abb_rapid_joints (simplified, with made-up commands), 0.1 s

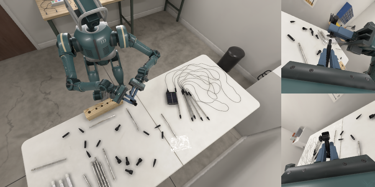R joints 68 1 -52 77 -134 50 43, 611 161 990, 58 73 -37, 53 -68 -52, 12. L joints 32 54 -30 118 56 -31 -140, 547 166 943, 77 -60 -20, -45 -74 50, 12. Torso joints 267. Base. Camera 975 74 1770, -46 17 -87, 28 96 4
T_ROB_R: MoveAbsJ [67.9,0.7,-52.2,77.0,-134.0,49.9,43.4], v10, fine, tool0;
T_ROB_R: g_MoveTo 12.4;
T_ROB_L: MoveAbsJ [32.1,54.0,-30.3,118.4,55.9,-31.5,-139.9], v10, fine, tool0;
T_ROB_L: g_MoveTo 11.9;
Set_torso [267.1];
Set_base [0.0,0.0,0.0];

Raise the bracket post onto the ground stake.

T_ROB_R: MoveAbsJ [67.1,1.2,-52.6,78.7,-135.5,49.9,44.2], v80, fine, tool0;
T_ROB_R: g_MoveTo 0.0;
T_ROB_L: g_MoveTo 0.0;
Set_base [0.1,0.2,0.0];
